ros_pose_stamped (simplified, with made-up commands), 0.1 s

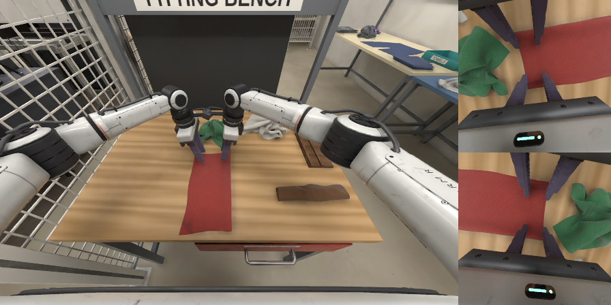R 570 21 888, 0 17 -98, 100 0 0, 41. L 564 116 887, 0 -17 -99, -100 0 0, 39. Base. Head 0 49. Camera 148 0 1372, 66 0 -75, 0 -100 0
right_pose: {position: {x: 0.5702, y: 0.0207, z: 0.8880}, orientation: {x: -0.704, y: -0.705, z: -0.061, w: 0.063}}
right_gripper: {position: 0.0408}
left_pose: {position: {x: 0.5639, y: 0.1157, z: 0.8875}, orientation: {x: 0.704, y: -0.705, z: 0.060, w: 0.061}}
left_gripper: {position: 0.0392}
base: {forward: 0.0000, left: 0.0000, turn_left: 0.000}
head: {pan: -0.001, tilt: 0.850}

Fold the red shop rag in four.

right_pose: {position: {x: 0.5701, y: 0.0217, z: 0.8790}, orientation: {x: -0.704, y: -0.705, z: -0.062, w: 0.063}}
left_pose: {position: {x: 0.5628, y: 0.1157, z: 0.8785}, orientation: {x: 0.705, y: -0.704, z: 0.061, w: 0.060}}
